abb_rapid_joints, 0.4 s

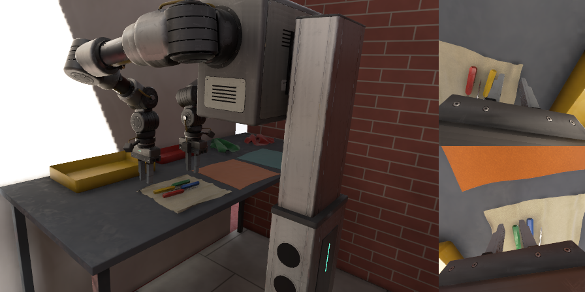R joints 81 13 -116 105 -65 -15 91, 420 -109 54, 0 0 -100, -100 0 0, 31. L joints 82 8 -117 93 -63 -9 84, 465 82 51, 0 0 -100, 100 0 0, 32. Torso joints 805. Base. Camera -392 718 448, 62 -75 -25, -76 -64 4
T_ROB_R: MoveAbsJ [81.2,13.0,-116.0,104.9,-64.8,-15.3,90.6], vmax, fine, tool0;
T_ROB_R: g_MoveTo 31.2;
T_ROB_L: MoveAbsJ [82.1,8.3,-116.7,93.0,-62.6,-9.3,84.1], vmax, fine, tool0;
T_ROB_L: g_MoveTo 32.2;
Set_torso [804.5];
Set_base [0.0,0.0,0.0];

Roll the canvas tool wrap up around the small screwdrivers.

T_ROB_R: MoveAbsJ [80.8,13.1,-115.8,96.4,-63.0,-12.0,82.7], vmax, fine, tool0;
T_ROB_L: MoveAbsJ [81.0,8.0,-117.2,91.6,-61.8,-9.7,83.0], vmax, fine, tool0;
